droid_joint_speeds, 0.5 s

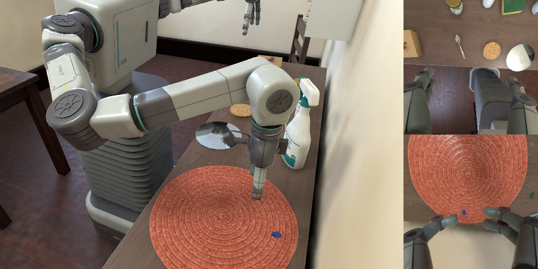R joints 81 46 -59 83 74 -104 -69, 684 -374 139, 1 1 -100, -17 98 0, 40, tips 0 -29 129, 12 28 130, -12 28 131. L joints 108 57 -71 102 -80 113 -42, 487 250 311, 1 0 -100, 0 -100 0, 126, tips 0 75 145, 12 -74 147, -12 -74 147. Torso joints 200. Camera 730 -813 600, -31 74 -60, 92 39 0

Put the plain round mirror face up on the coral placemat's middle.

[-0.17, -0.17, 0.14, -0.22, -0.18, -0.04, -0.12, 0.68, 0.000, 0.000, 0.000, 0.000, 0.000, 0.000, 0.000, 0.000, 0.000, -0.27, -0.09, 0.16, -0.11, -0.13, 0.05, -0.06, 0.00, 0.000, 0.000, 0.000, 0.000, 0.000, 0.000, 0.000, 0.000, 0.000, 0.092]
